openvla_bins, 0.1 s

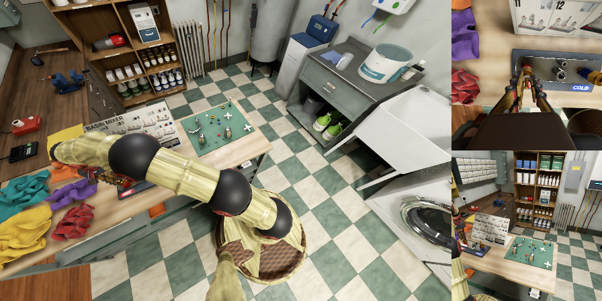R -567 147 776, 0 50 86, 85 -45 27, 15. Base. Camera 859, 1 -50 -86

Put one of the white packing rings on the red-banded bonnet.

128 128 128 128 128 128 17 128 128 128
